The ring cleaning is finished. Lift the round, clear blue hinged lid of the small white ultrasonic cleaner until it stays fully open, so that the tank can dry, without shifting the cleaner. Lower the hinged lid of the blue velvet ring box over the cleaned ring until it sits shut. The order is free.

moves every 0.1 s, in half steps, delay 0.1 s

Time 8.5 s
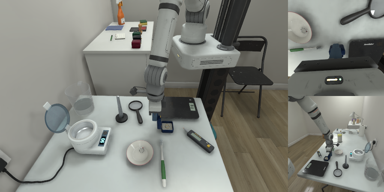C539 R511626361500600500506500600000e533489405

R546524497
R540532499
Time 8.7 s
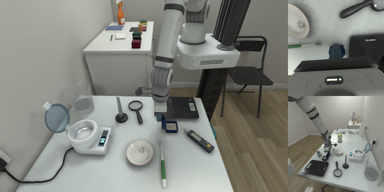C539 R516628361500600500506500600000e536488404

R525532500
R512524498
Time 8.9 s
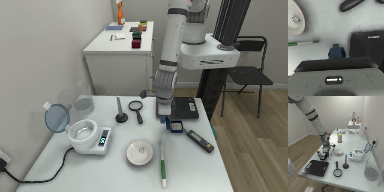C539 R519631361500600500506500600000e538490402

R502514499
R500504500
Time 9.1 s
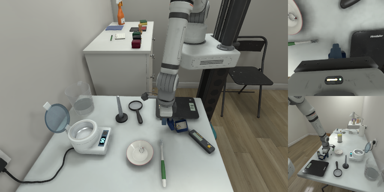C539 R520634361500600500506500600000e538492401

hold
hold
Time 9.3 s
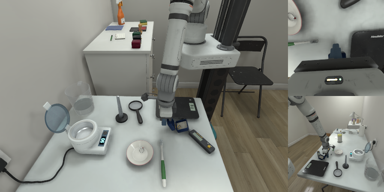C539 R520634361500600500506500600000e538493401

hold
R500476500
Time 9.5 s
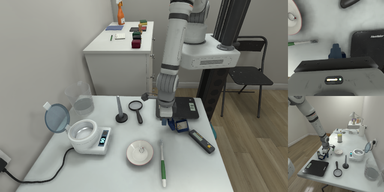C539 R520634361500600500506500600000e538493401

R500450500
R500418500
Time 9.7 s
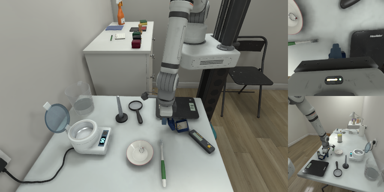C539 R520631360500600500506500600000e538492401

R501406502
R500414500
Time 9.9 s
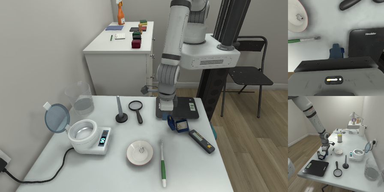C539 R520622361500600500506500600000e540486404

R501436502
R500466500
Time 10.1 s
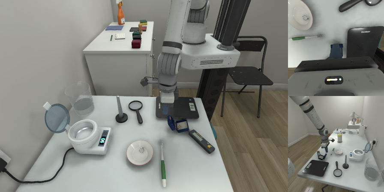C539 R520615361500600500506500600000e541479408

hold
hold
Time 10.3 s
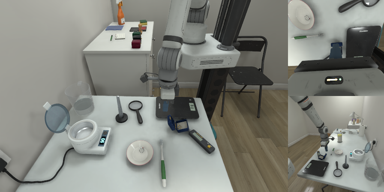C539 R520611361500600500506500600000e542476410

hold
hold
R498504501499500492540
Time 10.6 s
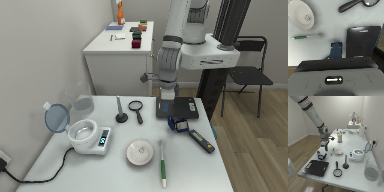C539 R520611361500600500506500600000e542476410

R496510499498500482540
R492516501499500473540
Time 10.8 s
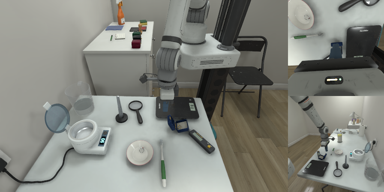C539 R520612361503600500506500600000e542477410

R492520501499498466540
R492520501498498463540
